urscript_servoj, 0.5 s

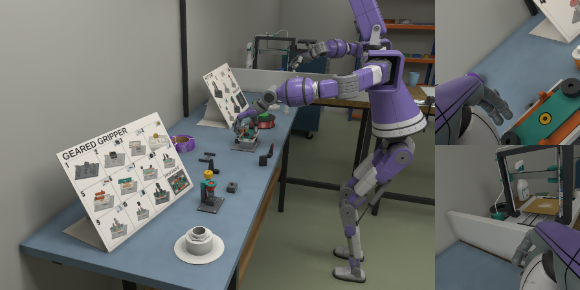R joints 100 87 -76 131 -142 76 -44, 497 -371 226, 66 24 -71, 34 -94 0, 30, tips 16 16 107, 16 78 108, 6 44 74, -10 40 66. L joints 108 69 -99 74 97 -40 -9, 575 451 79, 2 1 -100, -98 18 -2, 60, tips 15 -9 124, 23 -84 126, 6 -84 125, -10 -40 66. Torso joints 472. Base. Camera 240 1912 657, 28 -88 -39, -95 -31 0
servoj([1.7502, 1.5191, -1.3326, 2.2880, -2.4734, 1.3224, -0.7760]) # right
rq_move(176) # right
set_thumb([0.016, 0.016, 0.107]) # right
set_index([0.016, 0.078, 0.108]) # right
set_middle([0.006, 0.044, 0.074]) # right
set_ring([-0.010, 0.040, 0.066]) # right
servoj([1.8861, 1.2113, -1.7365, 1.2894, 1.6972, -0.6984, -0.1545]) # left
rq_move(96) # left
set_thumb([0.015, -0.009, 0.124]) # left
set_index([0.023, -0.084, 0.126]) # left
set_middle([0.006, -0.084, 0.125]) # left
set_ring([-0.010, -0.040, 0.066]) # left
set_torso([0.472])
set_base([0.000, 0.000, 0.0000])

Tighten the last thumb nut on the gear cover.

set_index([0.016, 0.078, 0.107]) # right
set_ring([-0.010, 0.040, 0.065]) # right
servoj([1.9162, 1.2031, -1.7738, 1.3324, 1.4978, -0.7027, 0.1744]) # left
rq_move(97) # left
set_thumb([0.015, -0.010, 0.124]) # left
set_index([0.023, -0.084, 0.125]) # left
set_middle([0.006, -0.085, 0.125]) # left
set_ring([-0.010, -0.040, 0.065]) # left
